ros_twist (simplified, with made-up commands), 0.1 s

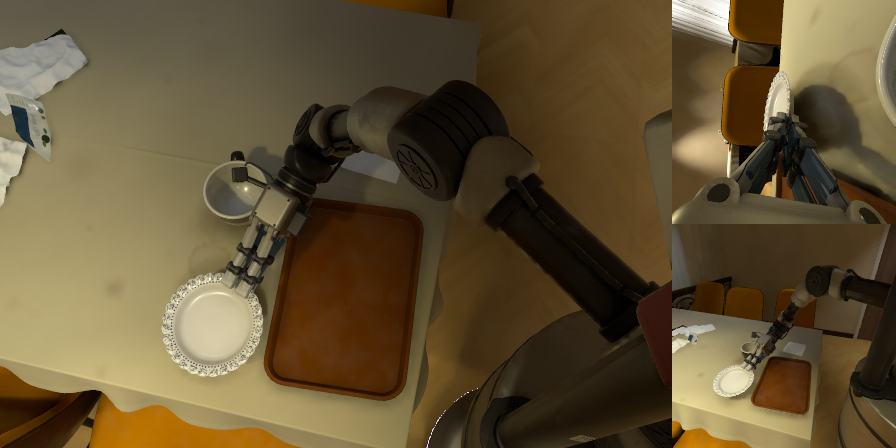R 139 548 833, -84 33 -43, 40 -15 -90, 4. Camera -139 312 1813, 38 11 -92, 22 -97 -2

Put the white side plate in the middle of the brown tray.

twist: {linear: {x: 0.021, y: -0.034, z: 0.013}, angular: {x: -0.01, y: 0.02, z: 0.04}}
gripper: {position: 0.000}
